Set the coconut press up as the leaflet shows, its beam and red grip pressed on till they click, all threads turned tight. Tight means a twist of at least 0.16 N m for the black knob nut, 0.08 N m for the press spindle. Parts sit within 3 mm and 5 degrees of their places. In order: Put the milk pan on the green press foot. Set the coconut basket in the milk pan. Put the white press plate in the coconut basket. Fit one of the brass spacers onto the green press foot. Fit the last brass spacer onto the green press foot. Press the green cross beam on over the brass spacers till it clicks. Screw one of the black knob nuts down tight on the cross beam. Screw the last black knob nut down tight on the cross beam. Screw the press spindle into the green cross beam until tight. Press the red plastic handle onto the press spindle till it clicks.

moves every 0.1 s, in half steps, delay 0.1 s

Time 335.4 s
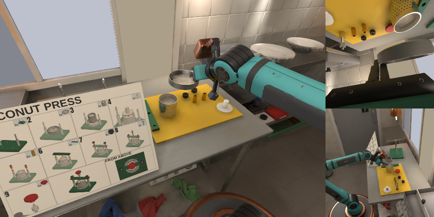C540 R535582402473556578405501468005

R375430513501454503500
R368442512499452502500
R366452511499452502500
R363464511500452503500
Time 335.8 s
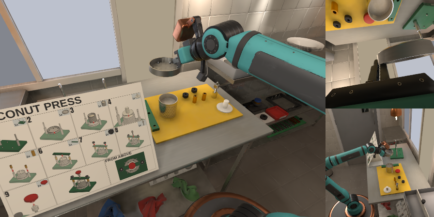C540 R513569405453557568418501442005

R362474511500452503500
R360484510500450503500
R361490510500450503500
R361494509500450503500
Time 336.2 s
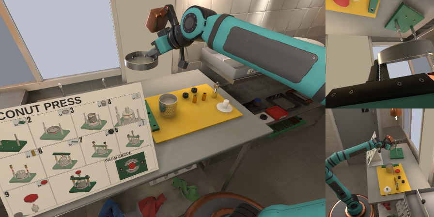C540 R488564407435557551439501421005

R362496509499450503500
R362498507499450503500
R364500509499452503500
R365504508501452502500
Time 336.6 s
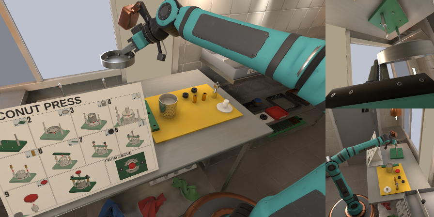C540 R463563409422556528466501406005

R365510508501452502500
R369522508498454500500
R374536509498456500500
R384556508498456502500
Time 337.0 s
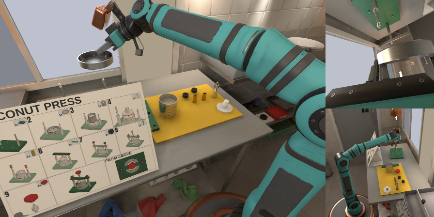C540 R438565410418556505495501400005

R394572506498458502500
R413592505498460502500
R431606503498462502500
R453618500500464502500
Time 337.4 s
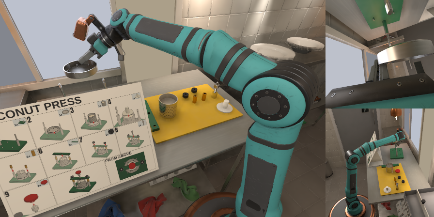C540 R418577412419556483521501402005

R469622498500466500500
R485620495498470499500
R495612496498474499500
R502594496498480499500
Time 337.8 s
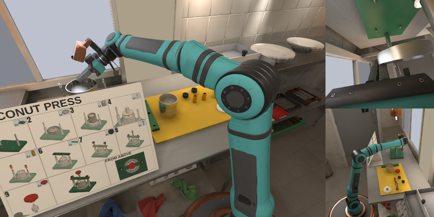C540 R410600411425556466542501409005

R505578496500484500500
R504556497
R504538498
R503522499
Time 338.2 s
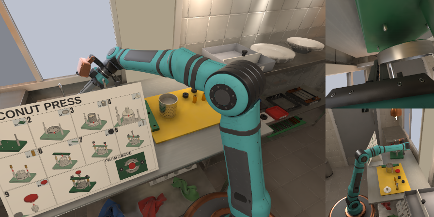C540 R410616411429556458551501414005

R503508499
R503502499498500499500
hold
hold
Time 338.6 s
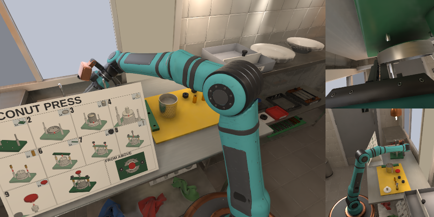C540 R410619411429556458552501414005

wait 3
R505494499
R505492499
R505492499
hold
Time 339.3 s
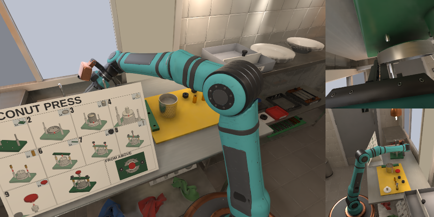C540 R411619411429556457552500414005

hold
R503498499500500500500
R503500499502500501500
R503504499
R503508499
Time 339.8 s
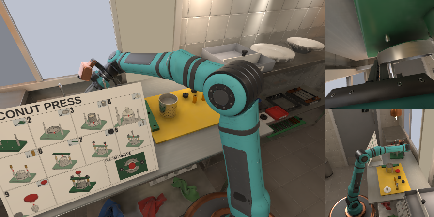C540 R411619411429556458552501414005

R503514499
R503518499
R501514498
R501508498
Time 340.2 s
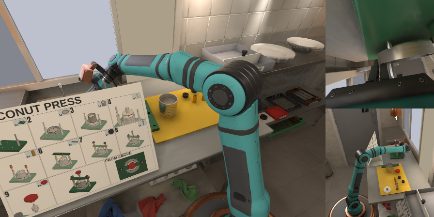C540 R411623411429556458552501414005

hold
hold
hold
hold
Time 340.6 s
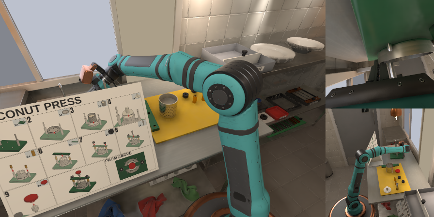C540 R411623411429556458552502414004

R503496499
hold
hold
hold
hold
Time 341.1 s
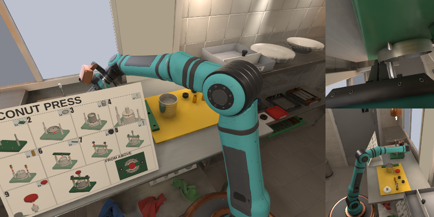C540 R411623411429556458552501414004

R503502499500500500514
R503504499
R504504498
hold
R507494500
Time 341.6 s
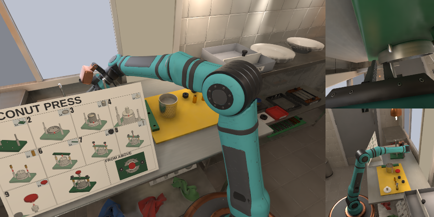C540 R411624411429556458552501414018

R520482510
R537470520
R560456529500502500500
R578450533501508498500
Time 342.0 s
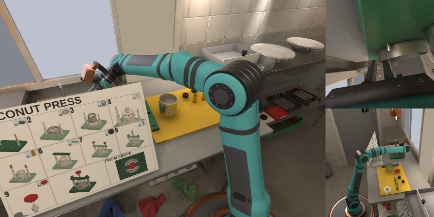C540 R414622413429556458552501414018

R596452530504518493500
R612458526506530490500
R621466520507538488500
R622470518505544485500
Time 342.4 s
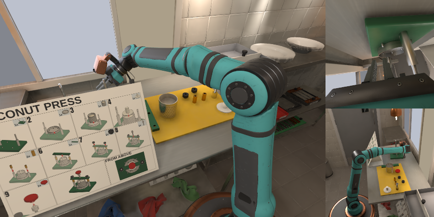C540 R429614418427559466543501410018

R621472516505548483500
R620472513504550480540
R619472508503550480540
R615474500501552480540
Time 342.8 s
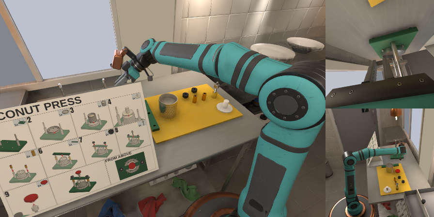C540 R451609422426567489516501401018

R615474491500552480540
R614474480498554480540
R614472466496554480540
R612470455495556481540
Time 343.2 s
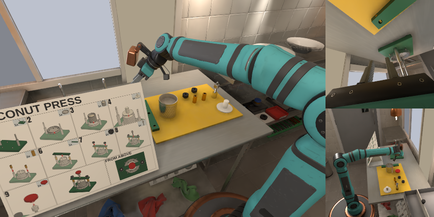C540 R472604421435575511484500401043

R609470443493556479540
R606470433491554480526
R601472423490552483500
R597474420491550484500
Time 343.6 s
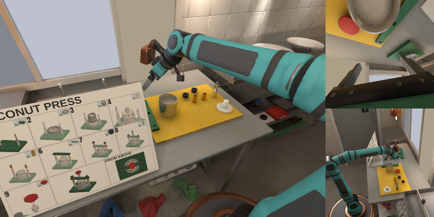C540 R492599411451583527451500413108

R591478420491544487500
R581486425491536489500
R569498437492528491500
R553510451493522493500
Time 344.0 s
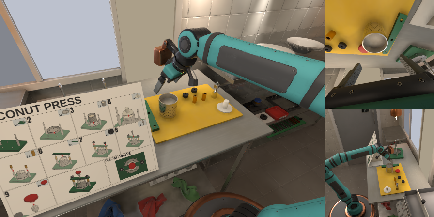C540 R509595397466588534429500430108

R530520473
R512524489497506497500
R501518498
hold
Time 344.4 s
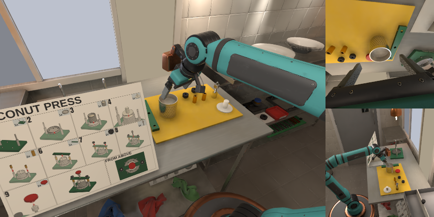C540 R515598392472590534422500437108

hold
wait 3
R500498497
R498500496
hold
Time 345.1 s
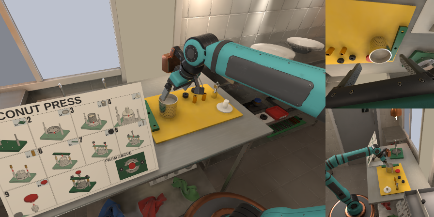C540 R515600392472590534422500437108

R500498497
hold
hold
R496514505
R490530512
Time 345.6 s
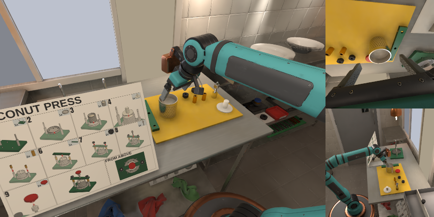C540 R515600392472590534422500437108

R485546519
R484550520
R485550519
R486548517
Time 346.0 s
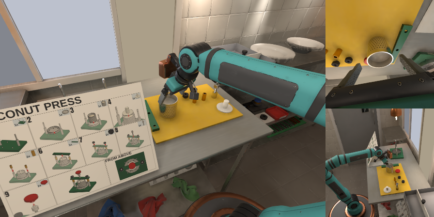C540 R512608395473590534422500437108

R487542516
R490534512
R492526509
R495518506
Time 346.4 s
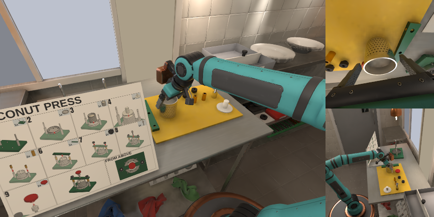C540 R510616398473590534422500437108

R497510503
hold
hold
R501498498500502500466
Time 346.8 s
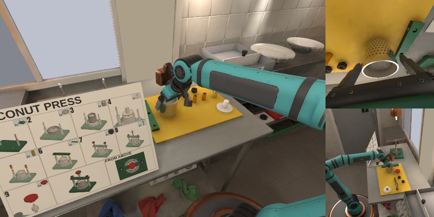C540 R509618399472590534422500437108

hold
hold
hold
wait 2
R497476498500498500500
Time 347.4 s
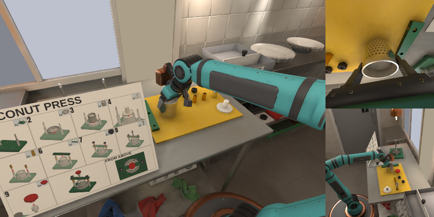C540 R509618399473590534422500438084

R490452497500496500500
R473422499500492500500
R454404499500486500500
R436392499500480500500
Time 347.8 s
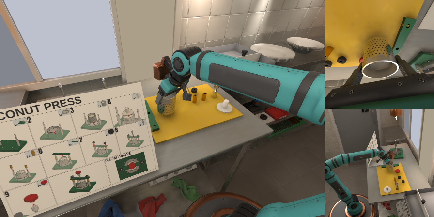C540 R506609399472590533424500435084

R423388497500476500500
R413394491500474500500
R404406480501472501500
R394424464501470501500
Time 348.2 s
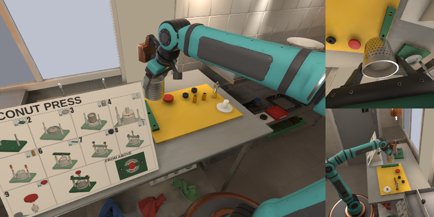C540 R492590398468590528434500425084

R386442452501468502500
R382464441500468503500
R381482436498466501500
R377492444498466501500
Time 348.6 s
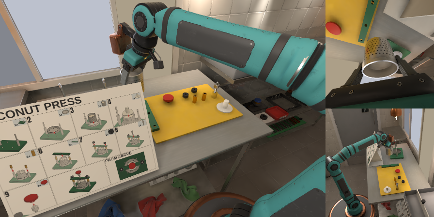C540 R471581390463590522450501413084

R372496460500466500500
R369498489501466502500
R372500514499466503500
R379502542499468503500
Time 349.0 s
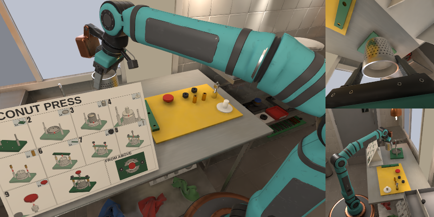C540 R447581384459590513470501405084

R388510559499470502500
R400532566500472502500
R414558561500474502500
R438582545500476502500
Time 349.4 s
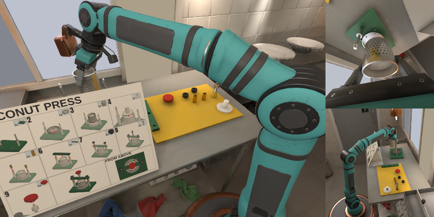C540 R427585394457590505488500401084

R461592528500480502500
R483586515500486500500
R494574506500490500500
R500554502
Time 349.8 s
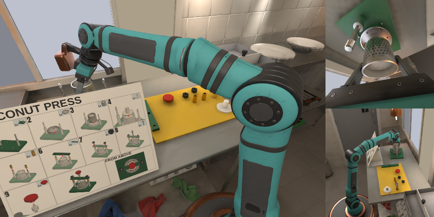C540 R419602400457590500500500400084

R504540498
R504520498
R504510498
hold
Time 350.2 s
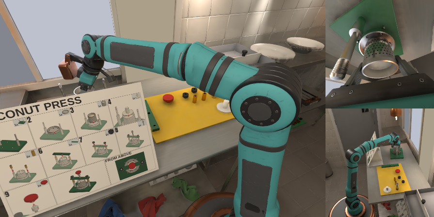C540 R419609400457590499502500400084

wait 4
R504494500
R506492500
hold
hold
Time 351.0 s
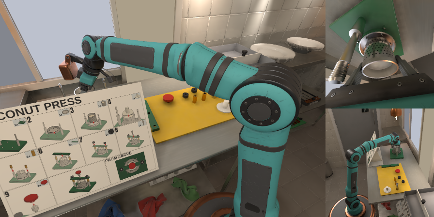C540 R419610400457590499502500400084

hold
R500498500
R498500500502500502500
R498510500
R500518498
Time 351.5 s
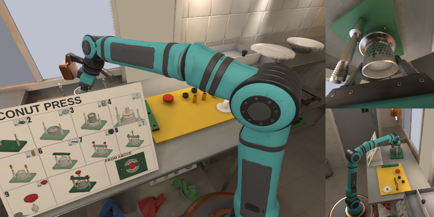C540 R419610400457590499502500400084

R504516498
R506510500
hold
hold
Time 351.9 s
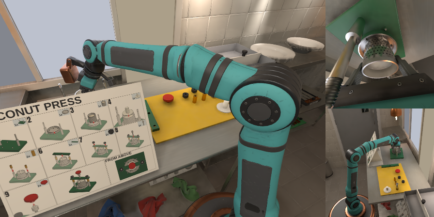C540 R419613400456590499502500400084

hold
R502500500500500500514
R504496500
R512478498
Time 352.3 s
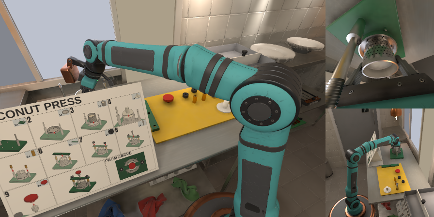C540 R419613400456590499502500400094

R524454498
R536426499
R550410499500502500500
R576418497500508502500
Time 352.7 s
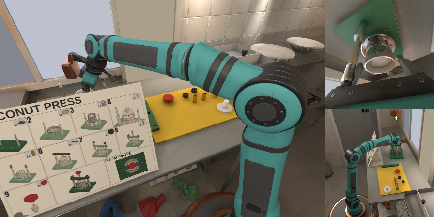C540 R422607400456590499502500400098

R602440497500516502500
R624466496500524504500
R632486494500530504460
R636500495502534506460
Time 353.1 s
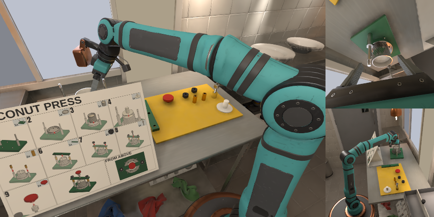C540 R439595400455589503493500400098

R634506496503536506460
R635508497503540506480
R635510497503542505500
R636510494504544505500
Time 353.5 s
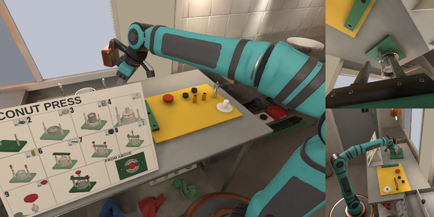C540 R463596399453587514471500404053

R637512495504544505500
R637512496504546505500
R638512498505548504500
R638512497505548504500
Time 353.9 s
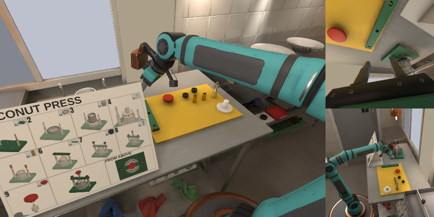C540 R487599399456585528446500416053

R638510496506548505500
R639512497507548505500
R640512497507548504500
R639512496506548502500
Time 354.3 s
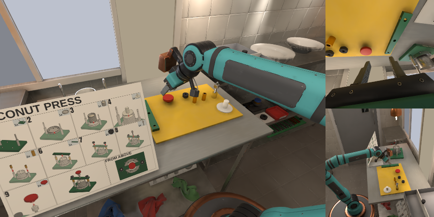C540 R512601398463582543423499436053

R638510496507546500500
R640512497507544500500
R641512497508544502500
R641514496506542501500
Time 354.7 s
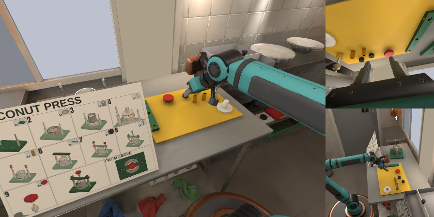C540 R538604398475580555408500460053

R639516499506540500500
R632520503507536498500
R624522505507532497500
R606526509504526499500
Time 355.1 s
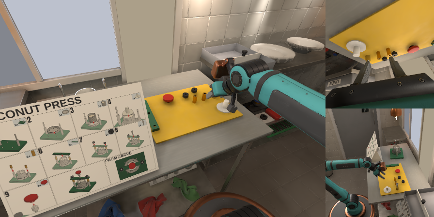C540 R562607398489577563401499484053

R585526514502520498500
R557528521
R531526522500506498500
R513518516
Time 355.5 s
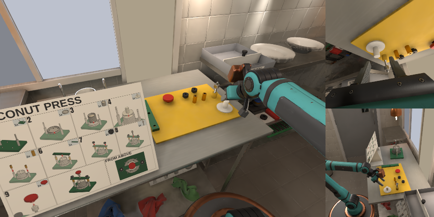C540 R579612400497576565400499496053

hold
hold
hold
hold
hold
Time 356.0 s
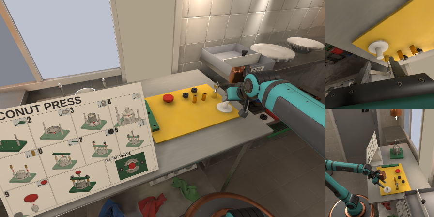C540 R580615402498576565400500498053

hold
R498500502
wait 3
R500510508
R502522518502502500500
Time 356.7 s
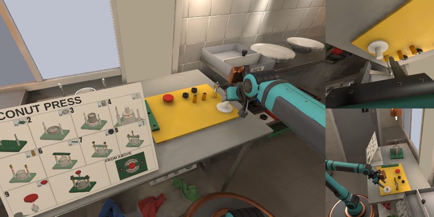C540 R580615402498576565400500498053

R501530526
R501532528
R500528526
R500524522
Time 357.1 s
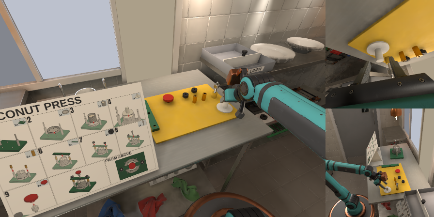C540 R580620406499575566400500498053

R500518516
R500514512
hold
R502502502
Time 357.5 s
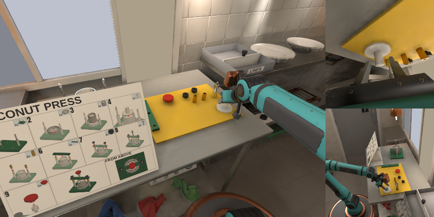C540 R580624409499575566400500498053

hold
R500498500500500500461
hold
hold
